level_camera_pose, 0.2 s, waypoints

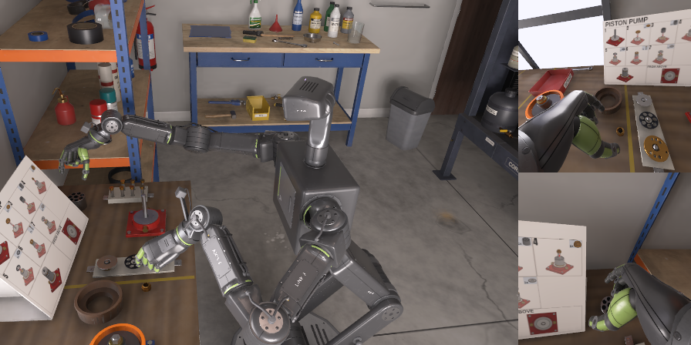R -575 819 1207, -14 89 -44, -95 0 31, 49, tips 15 3 125, 15 90 125, 6 44 75, -10 40 66, -21 39 60. L -234 844 854, -25 89 39, 83 -1 55, 47, tips 15 -4 125, 15 -89 125, 6 -43 74, -10 -40 66, -22 -39 59. Base. Camera 992, 3 54 84, 100 -6 0
R356705552486589456405500531049t500500500i500500500m500500500r500500500l500500500 L441711463475589539583499555047t500500500i500500500m500500500r500500500l500500500 B500500500

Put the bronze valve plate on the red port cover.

Rm501500500r500499500 L442711464475589539583499555047l501500500 B525493484
